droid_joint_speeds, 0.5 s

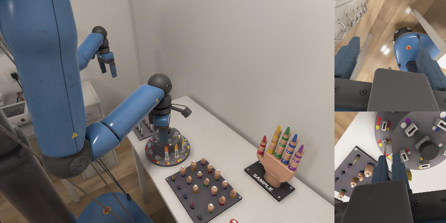R joints -8 -19 121 0 -101 -122, 312 -183 128, 0 0 -100, 76 65 0, 10. L joints 30 11 98 0 -109 -25, 443 425 173, 0 0 -100, 9 -100 0, 94. Torso joints 814. Base. Camera -40 -596 634, 55 60 -58, 71 -70 -5

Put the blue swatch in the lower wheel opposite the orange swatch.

[-0.64, 0.41, -0.35, 0.00, -0.08, 1.78, 0.81, 0.00, 0.00, 0.00, 0.00, 0.00, 0.00, 0.00, 0.000, 0.000, 0.000, 0.000]
